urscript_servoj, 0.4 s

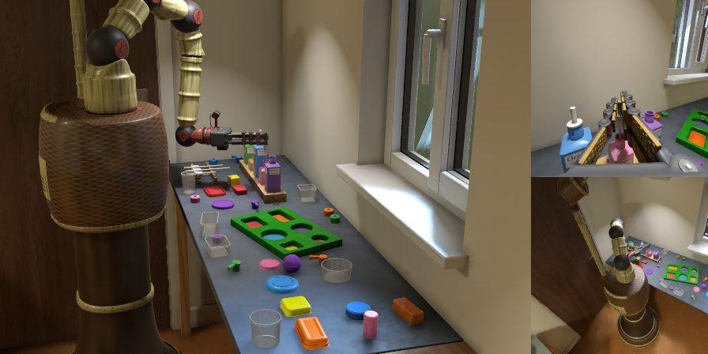R joints -37 48 53 87 -112 94 7, 557 72 977, 86 -52 2, -52 -86 3, 6. Torso joints 395. Camera -247 -2188 1633, 32 89 -32, 94 -34 0
servoj([-0.6388, 0.8437, 0.9274, 1.5248, -1.9525, 1.6462, 0.1168])
rq_move(244)
set_torso([0.395])

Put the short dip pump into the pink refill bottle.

servoj([-0.6387, 0.9496, 0.9275, 1.4360, -1.9569, 1.6452, 0.1333])
rq_move(255)
